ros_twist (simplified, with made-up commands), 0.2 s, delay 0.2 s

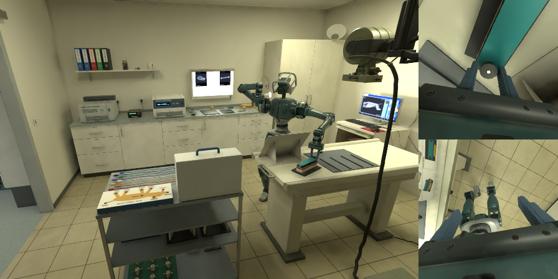R 319 -149 430, 0 0 -100, 0 -100 0, 110. L 489 496 102, 1 0 -100, -4 -100 0, 38. Base. Camera 2361 906 876, -72 -61 -34, -64 77 -1

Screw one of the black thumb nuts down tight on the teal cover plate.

right_twist: {linear: {x: 0.000, y: 0.000, z: 0.000}, angular: {x: 0.00, y: 0.00, z: 0.00}}
right_gripper: {position: 0.110}
left_twist: {linear: {x: 0.000, y: 0.000, z: -0.001}, angular: {x: 0.00, y: 0.00, z: 2.16}}
left_gripper: {position: 0.038}
cmd_vel: {linear: {x: 0.000, y: 0.000}, angular: {z: 0.00}}
